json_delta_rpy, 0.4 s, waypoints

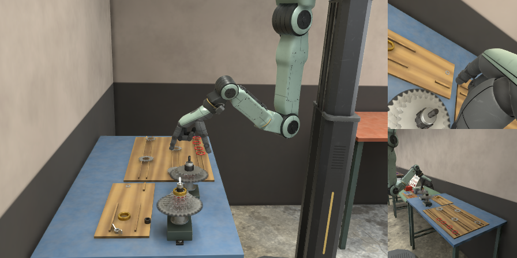R 431 178 202, 0 0 -100, 100 -7 0, 83, tips 19 -13 147, 20 125 148, 8 53 90, -13 48 79. Base. Camera 298 1452 678, 9 -95 -30, -99 -10 2

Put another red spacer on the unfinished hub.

{"arm": {"position": {"x": 5.0, "y": -24.8, "z": 2.9}, "rotation": {"roll": 0.5, "pitch": 0.0, "yaw": 0.5}, "grip": 0.66, "thumb": {"thumb_x": 0.0, "thumb_y": 4.0, "thumb_z": 1.0}, "index": {"index_x": -1.0, "index_y": -11.0, "index_z": 2.0}, "middle": {"middle_x": 0.0, "middle_y": 0.0, "middle_z": -0.2}, "ring": {"ring_x": 0.0, "ring_y": 0.3, "ring_z": -0.4}}}
